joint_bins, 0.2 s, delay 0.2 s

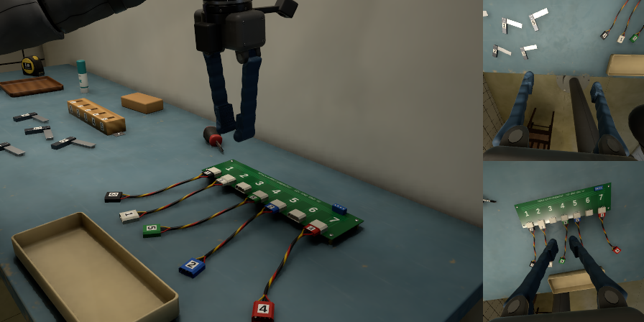R joints 66 -22 53 79 -9 -135 24, 628 -339 144, 6 -3 -100, -30 -95 0, 25. L joints 94 23 -81 100 138 -124 98, 490 46 253, 0 0 -100, -38 -92 0, 124. Camera 121 -682 359, 77 50 -40, 55 -84 0

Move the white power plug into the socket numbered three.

116 133 112 118 140 138 136 52 128 128 128 128 128 128 128 255
